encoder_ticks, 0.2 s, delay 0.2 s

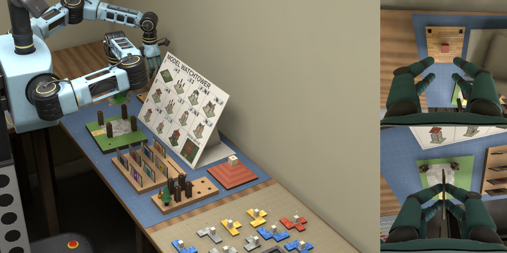R joints 98 3 -95 92 -82 86 -1, 382 78 172, -1 -2 -100, -2 -100 2, 0, tips 19 -6 129, 19 7 130, -19 6 130, -19 -6 130. L joints 102 37 -113 70 -76 79 -52, 580 255 143, 0 0 -100, 13 -99 0, 34, tips 19 25 131, 19 -25 131, -19 -25 131, -19 25 131. Torso joints 692. Base. Camera -178 -1845 1305, 34 77 -54, 91 -41 0
3163,2082,966,3093,1118,3026,2040,0,19,-6,129,19,7,130,-19,6,130,-19,-6,130,3208,2466,763,2847,1186,2941,1451,34,19,25,131,19,-25,131,-19,-25,131,-19,25,131,692,0,0,2048

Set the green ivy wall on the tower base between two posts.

3126,1949,946,2982,1089,2994,2011,0,19,21,111,19,-34,93,-19,-34,94,-19,34,94,3208,2465,763,2846,1186,2942,1452,34,19,25,131,19,-25,131,-19,-25,131,-19,25,131,692,0,0,2048
